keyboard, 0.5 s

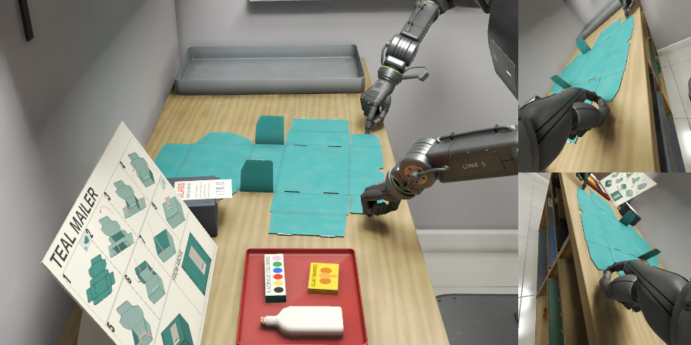R 286 712 1611, -1 100 0, -76 -1 -65, 0, tips 28 66 80, 23 91 103, 4 34 54, -8 32 49, -19 31 46. L 223 710 1131, -1 100 1, 57 1 -82, 0, tips 28 -65 80, 20 -84 105, 4 -34 54, -8 -31 50, -19 -31 45. Camera 719, -1 46 89, 100 3 0

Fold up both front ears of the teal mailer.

R> a2 w8 index 1 2 -1 L> d1 w8 index 5 -6 -3
